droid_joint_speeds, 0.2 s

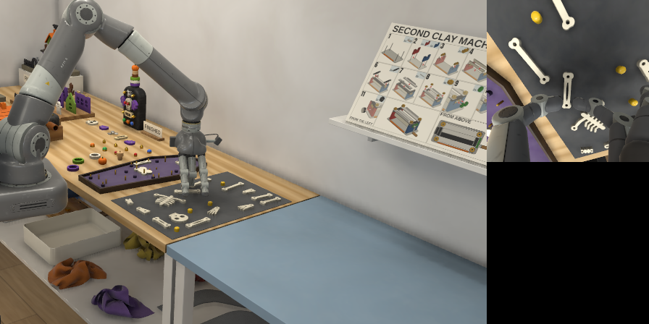R joints -36 33 -44 109 13 60 66, 570 3 41, -1 1 -100, -27 -96 0, 16, tips 0 -21 158, 30 124 157, 0 18 161, -30 124 157. Torso joints 646. Base. Camera -276 -1666 786, 50 80 -34, 86 -51 7

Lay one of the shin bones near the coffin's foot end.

[0.03, 0.03, 0.02, 0.01, 0.04, -0.04, -0.01, 0.90, 0.000, 0.000, 0.000, 0.000, 0.000, 0.000, 0.000, 0.000, 0.000, 0.000, 0.000, 0.000, 0.000, 0.000, 0.000, 0.00]
